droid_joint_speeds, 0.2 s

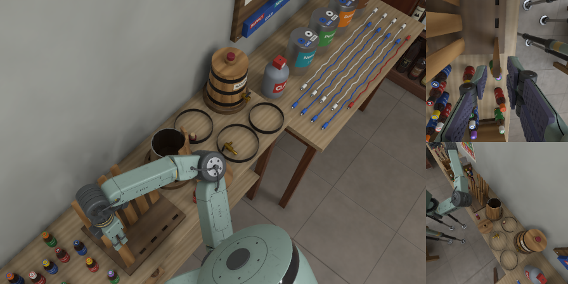R joints 14 124 -61 104 -40 107 166, 422 277 213, -13 -8 -99, -85 -51 15, 27. Torso joints 612. Base. Camera -23 193 1496, 46 -21 -86, -33 -94 6

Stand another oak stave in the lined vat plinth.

[0.08, -0.08, -0.05, 0.26, -0.07, -0.19, 0.04, 0.83, 0.000, 0.000, 0.000, 0.00]
